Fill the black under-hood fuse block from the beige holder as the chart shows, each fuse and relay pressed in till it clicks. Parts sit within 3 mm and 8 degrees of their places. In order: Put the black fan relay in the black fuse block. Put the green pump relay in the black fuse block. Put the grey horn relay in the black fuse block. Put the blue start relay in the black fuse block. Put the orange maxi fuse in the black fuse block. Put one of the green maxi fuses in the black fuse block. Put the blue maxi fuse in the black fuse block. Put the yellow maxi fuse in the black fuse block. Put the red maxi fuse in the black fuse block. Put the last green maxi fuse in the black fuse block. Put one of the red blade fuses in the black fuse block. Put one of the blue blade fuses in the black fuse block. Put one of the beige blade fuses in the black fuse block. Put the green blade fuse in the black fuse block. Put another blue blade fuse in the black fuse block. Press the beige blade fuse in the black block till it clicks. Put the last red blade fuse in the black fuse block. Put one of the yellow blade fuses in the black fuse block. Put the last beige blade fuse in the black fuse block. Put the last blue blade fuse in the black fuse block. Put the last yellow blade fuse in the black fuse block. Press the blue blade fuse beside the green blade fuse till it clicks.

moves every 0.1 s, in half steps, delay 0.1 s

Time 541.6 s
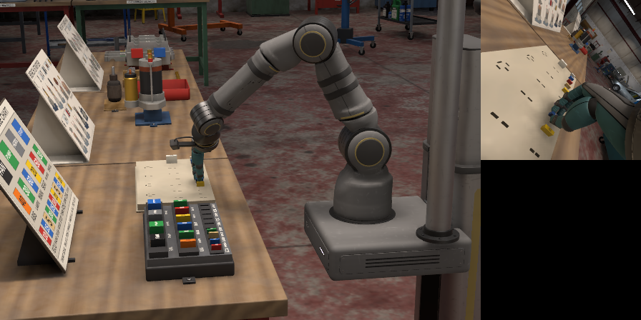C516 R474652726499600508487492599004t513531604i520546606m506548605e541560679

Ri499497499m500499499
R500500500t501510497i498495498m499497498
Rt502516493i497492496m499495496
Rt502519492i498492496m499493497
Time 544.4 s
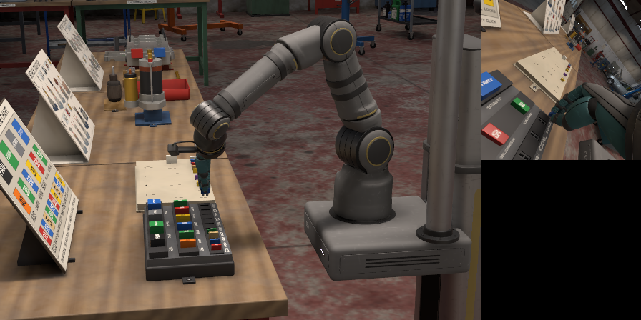C516 R481638663500600508494492600000t512533604i519545606m506546605e548558667

R517502356498504501500
R518504362498504501500
R514510382498504501500
R511518406e467532459
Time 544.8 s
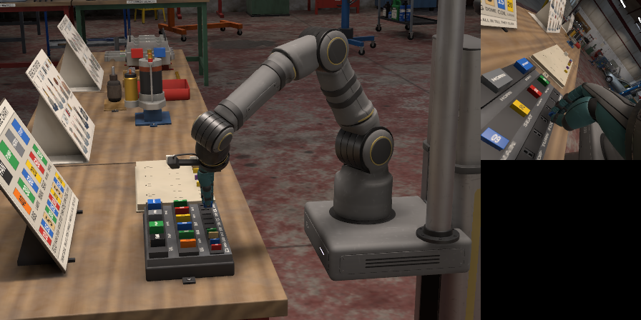C516 R483638641499600508497492600000t512533604i519545606m506546605e543562659

R507524440
R504528469499502498500
R501522488
R499516498
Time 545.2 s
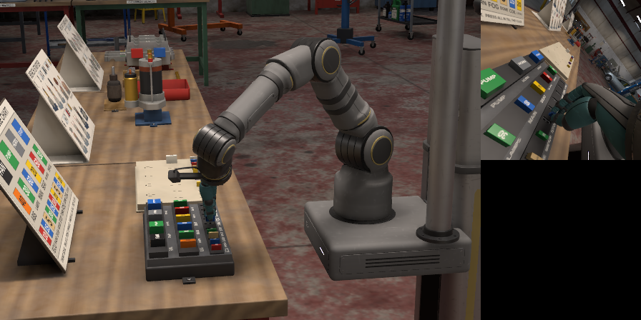C516 R484642631500600508498492600000t512533604i519545606m506546605e538566654

hold
hold
hold
hold
hold
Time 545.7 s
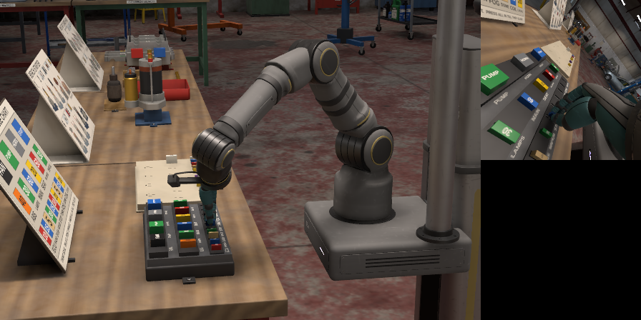C516 R484643631500600508498492600000t512533604i519545606m506546605e537567653

hold
hold
R499498503
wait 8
R499502503499494498500
R499504503498490496500
R501506502
R501508502
